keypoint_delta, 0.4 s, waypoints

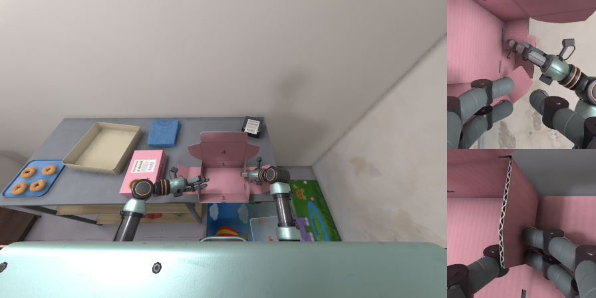R 123 725 347, -39 82 43, 92 35 18, 0, tips 0 -9 145, 12 8 145, -12 8 147. L -78 611 256, 87 39 31, 40 -91 3, 14, tips 0 16 145, 12 -15 147, -12 -15 146. Base. Head 0 55. Camera 761, 1 82 58, 100 -1 0

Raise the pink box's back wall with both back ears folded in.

R500503500499500498499501498t500512494i500497500m500491496 L501530504503494502499502502t500501500i500499500m500500500 B500500500
